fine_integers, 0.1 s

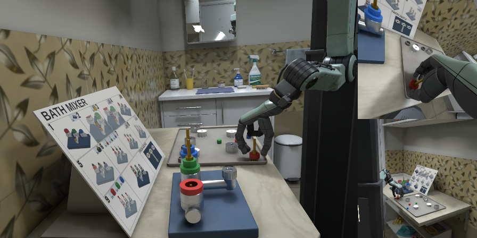R 381 -160 44, 0 0 -100, -2 -100 0, 39, tips 19 27 149, 31 85 150, 8 85 150, -13 48 79. Base. Camera 1104 140 337, -75 -62 -23, -63 78 -7
38142,-16033,4383,-31367,277,14,3889,1901,2736,14856,3092,8526,15040,774,8542,15011,-1348,4840,7931,0,0,0

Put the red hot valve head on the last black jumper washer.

38118,-15939,3476,-31368,273,-13,3869,1901,2705,14858,3087,8520,15042,808,8575,15013,-1348,4856,7911,1,2,0
